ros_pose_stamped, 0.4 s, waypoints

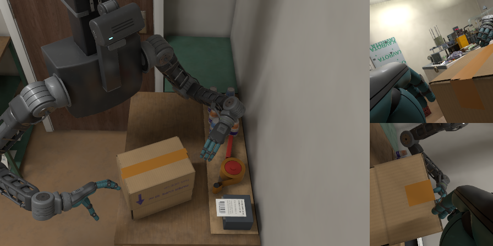R 385 -204 191, 52 55 -66, -36 84 41, 96, tips 15 -21 118, 21 105 125, 5 106 125, -12 108 121. L 419 222 195, 9 -54 -84, -50 70 -51, 51, tips 15 -14 124, 21 -80 125, 4 -80 125, -12 -81 121. Base. Camera 1047 -412 1398, -50 42 -76, 59 80 5
right_pose: {position: {x: 0.3848, y: -0.2042, z: 0.1908}, orientation: {x: -0.105, y: 0.904, z: 0.265, w: 0.319}}
right_gripper: {position: 0.0960}
right_thumb: {thumb_x: 0.0148, thumb_y: -0.0207, thumb_z: 0.1183}
right_index: {index_x: 0.0208, index_y: 0.1047, index_z: 0.1245}
right_middle: {middle_x: 0.0045, middle_y: 0.1056, middle_z: 0.1247}
right_ring: {ring_x: -0.0125, ring_y: 0.1078, ring_z: 0.1205}
left_pose: {position: {x: 0.4193, y: 0.2222, z: 0.1952}, orientation: {x: 0.260, y: -0.923, z: 0.283, w: 0.029}}
left_gripper: {position: 0.0515}
left_thumb: {thumb_x: 0.0149, thumb_y: -0.0138, thumb_z: 0.1241}
left_index: {index_x: 0.0213, index_y: -0.0805, index_z: 0.1250}
left_middle: {middle_x: 0.0037, middle_y: -0.0801, middle_z: 0.1249}
left_ring: {ring_x: -0.0124, ring_y: -0.0807, ring_z: 0.1215}
base: {forward: 0.0000, left: 0.0000, turn_left: 0.000}

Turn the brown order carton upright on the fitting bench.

right_pose: {position: {x: 0.3363, y: -0.1759, z: 0.1196}, orientation: {x: -0.080, y: 0.865, z: 0.299, w: 0.395}}
right_gripper: {position: 0.0812}
right_thumb: {thumb_x: 0.0148, thumb_y: -0.0069, thumb_z: 0.1238}
right_index: {index_x: 0.0207, index_y: 0.0856, index_z: 0.1249}
right_middle: {middle_x: 0.0041, middle_y: 0.0860, middle_z: 0.1253}
right_ring: {ring_x: -0.0125, ring_y: 0.0883, ring_z: 0.1215}
left_pose: {position: {x: 0.3983, y: 0.2092, z: 0.1268}, orientation: {x: -0.009, y: -0.955, z: 0.296, w: 0.029}}
left_gripper: {position: 0.0519}
left_thumb: {thumb_x: 0.0150, thumb_y: -0.0135, thumb_z: 0.1241}
left_index: {index_x: 0.0213, index_y: -0.0807, index_z: 0.1250}
left_middle: {middle_x: 0.0037, middle_y: -0.0802, middle_z: 0.1248}
left_ring: {ring_x: -0.0123, ring_y: -0.0809, ring_z: 0.1215}
base: {forward: -0.0002, left: -0.0002, turn_left: 0.000}
